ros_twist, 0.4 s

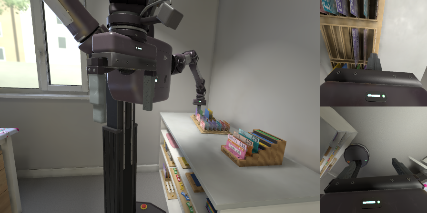R 318 -381 1135, 0 0 -100, 0 -100 0, 110. L 62 777 886, 0 0 -100, -85 -52 0, 0. Base. Camera 523 -589 1198, -53 83 -19, 84 55 4

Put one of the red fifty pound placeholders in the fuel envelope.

right_twist: {linear: {x: 0.000, y: -0.001, z: 0.000}, angular: {x: 0.00, y: 0.00, z: 0.00}}
right_gripper: {position: 0.110}
left_twist: {linear: {x: 0.087, y: -0.092, z: 0.153}, angular: {x: 0.01, y: 0.00, z: 0.05}}
left_gripper: {position: 0.000}
cmd_vel: {linear: {x: 0.000, y: 0.000}, angular: {z: 0.000}}
